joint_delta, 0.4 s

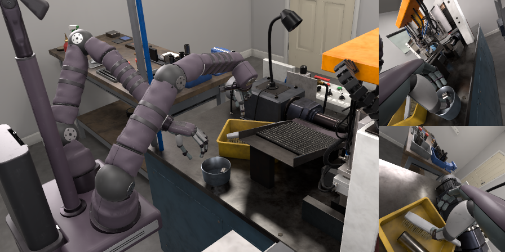R joints -28 53 -26 60 39 45 -67, 757 -18 204, 13 5 -99, 56 82 11, 55, tips 15 7 140, 24 77 141, 6 77 141, -9 32 70, -22 32 62. L joints 13 29 50 134 37 -19 -72, 442 -88 151, 19 -28 -94, -58 74 -34, 32, tips 15 -18 140, 21 -65 141, 4 -65 140, -12 -66 136, -27 -69 121. Torso joints 582. Camera -284 -1085 986, 50 71 -50, 78 -62 -9

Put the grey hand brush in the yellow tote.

R494491496504495507508501t500500500i500500500m500500500r500500500l500500500 L500500500500500500500501t500500500i500500500m500500500r500500500l500500500
